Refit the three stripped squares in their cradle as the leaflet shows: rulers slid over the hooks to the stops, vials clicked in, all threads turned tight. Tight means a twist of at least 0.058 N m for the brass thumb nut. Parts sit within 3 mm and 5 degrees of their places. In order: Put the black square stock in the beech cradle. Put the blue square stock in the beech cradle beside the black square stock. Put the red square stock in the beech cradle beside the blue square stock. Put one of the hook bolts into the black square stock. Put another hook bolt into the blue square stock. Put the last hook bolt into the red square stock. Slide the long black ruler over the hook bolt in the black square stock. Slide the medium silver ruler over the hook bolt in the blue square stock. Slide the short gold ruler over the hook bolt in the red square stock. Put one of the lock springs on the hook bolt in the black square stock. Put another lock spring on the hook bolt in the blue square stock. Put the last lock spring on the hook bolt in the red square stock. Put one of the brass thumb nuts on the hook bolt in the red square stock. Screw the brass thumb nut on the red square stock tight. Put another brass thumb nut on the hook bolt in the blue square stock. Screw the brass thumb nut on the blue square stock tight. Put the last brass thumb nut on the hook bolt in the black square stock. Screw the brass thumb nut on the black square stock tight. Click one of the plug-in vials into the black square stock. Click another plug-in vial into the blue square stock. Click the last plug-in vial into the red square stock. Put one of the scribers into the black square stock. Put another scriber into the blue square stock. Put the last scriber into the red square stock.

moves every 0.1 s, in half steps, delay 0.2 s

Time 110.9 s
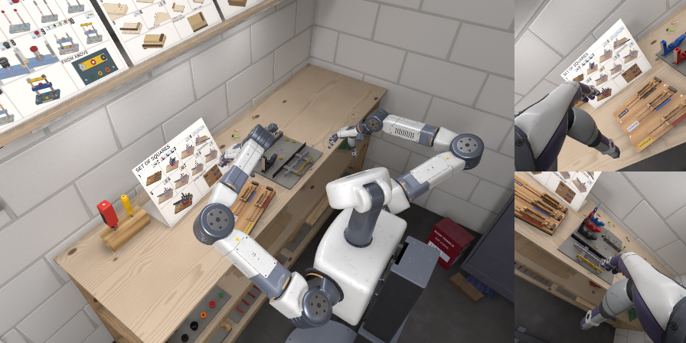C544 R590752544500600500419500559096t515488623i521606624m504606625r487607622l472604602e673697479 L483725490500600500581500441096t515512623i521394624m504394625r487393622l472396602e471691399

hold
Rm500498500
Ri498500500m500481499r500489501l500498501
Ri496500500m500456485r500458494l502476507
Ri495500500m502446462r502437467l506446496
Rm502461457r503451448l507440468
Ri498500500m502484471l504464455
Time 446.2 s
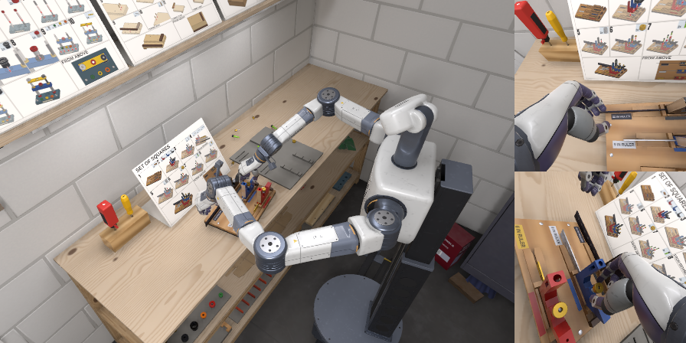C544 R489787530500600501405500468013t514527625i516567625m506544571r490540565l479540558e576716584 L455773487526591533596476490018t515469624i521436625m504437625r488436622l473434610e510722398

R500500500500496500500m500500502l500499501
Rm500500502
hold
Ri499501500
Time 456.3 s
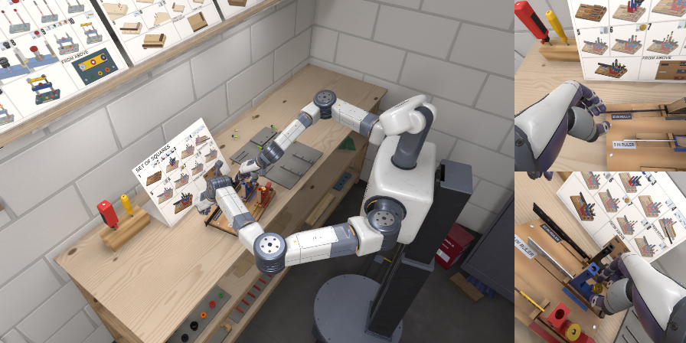C544 R489787530500600500403500524013t514527625i515567626m506543574r490540565l479539559e571717579 L454773487526591533596476490018t515469624i521436625m504437625r488436622l473434610e510723397

R500500502500498500500t500506500i500494500
Rt500500499i501493500
Rt501505498i501494498
Rt501514496i502488495m500500498r500500498l500500498
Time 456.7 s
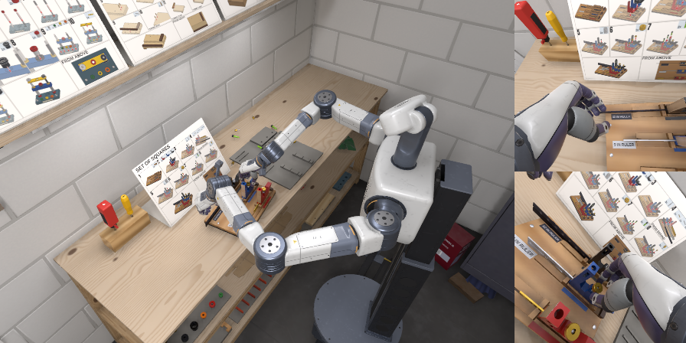C544 R489787530500600500403500524007t515531625i515562626m506543574r490540566l479539559e572717579 L455773487526591533596476490018t515469624i521436625m504437625r488436622l473434610e510723398

R500500500500502500500t502522493i503482492m500500497r500500497
R500498500500516500500t502523492i504480492m500500497r500500497l501500497
R500498500500532500500m500500497r500500497
R500500500500542500500i502480492m500500497r500500497l501501498
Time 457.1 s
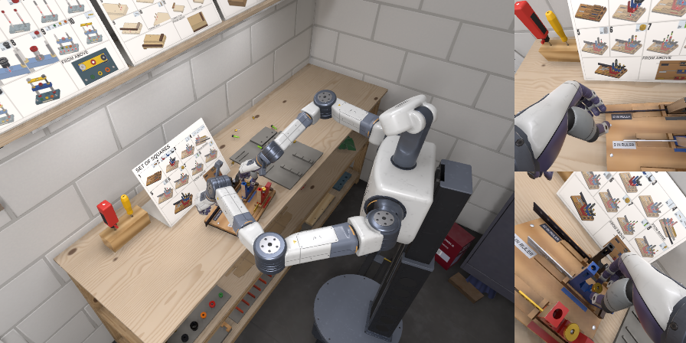C544 R489787530500600500403500525005t516532624i516560625m507544572r490540564l479539558e571717579 L454773487526591533596476490018t515469624i521436625m504437625r488436622l473434610e510723398

R500500498500544500500m500500497r500500497l500500498e475500471
R500498500500546500500m500500497r500500497l500500498
R500498500502542500500
R500498502502530500500t507521492m500500497r500501497l500501498
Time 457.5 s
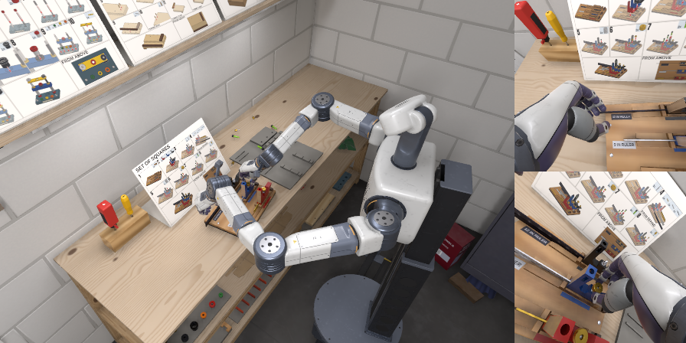C544 R489787530500600500413500550004t512533624i516560625m507544568r490540560l479540555e567717574 L454773487526591533596476490018t515469624i521436625m504437625r488436622l473434610e510723398

hold
Rt508521493m500500497l500501498
R502500500t508521493m500501498r499501499
hold
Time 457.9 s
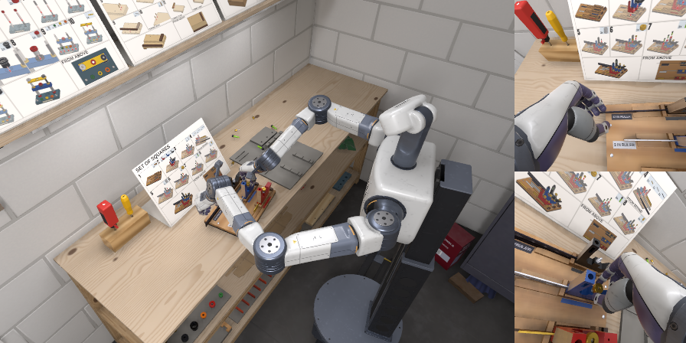C544 R488787530500600500423500564004t512532624i516560625m507544565r491541557l479541552e565718572 L454773487526591533596476490018t515469624i521436625m504437625r488436622l473434610e510723398

Rt505512497i502489497
Rt500501500i500499500m500499501r501499500
Rt500498500i500502500l500500501
Rt500497500i499504500
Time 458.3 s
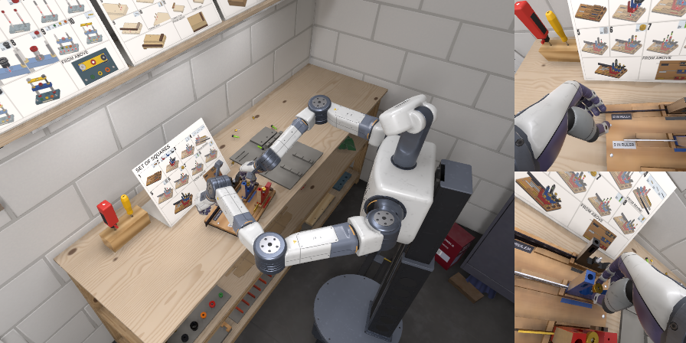C544 R489787530500600501423500564005t512531624i516560625m507545563r490542557l478541551e565718572 L454773487526591533596476490018t515469624i521436625m504437625r488436622l473434610e510723398

Rt501495500i499507500m500500502r500500502l500500502
Rt502495500i499507500m500498504r499499502l501498503
Rt503497500i500504500m500500506r499500505l501498503
Rr500500504l500499502
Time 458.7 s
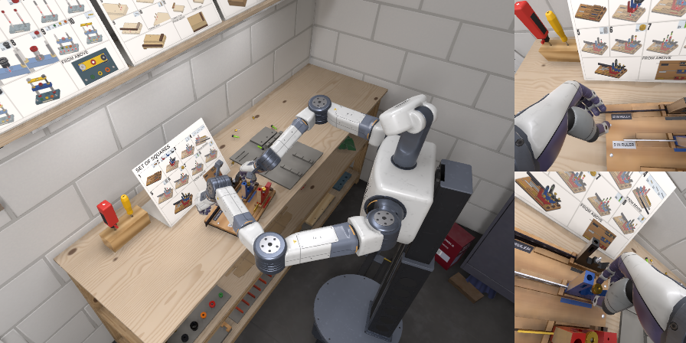C544 R489787530500600501423500564013t512527624i515566625m507543565r491541558l478541553e565718572 L455773487526591533596476490018t515469624i521436625m504437625r488436622l473434610e510723398

R500496500m499500503r500500503l500500502
R500488500m499500502r500500502
R500476500m500500502r500500502l500500502
R500460500m500500502r500500502
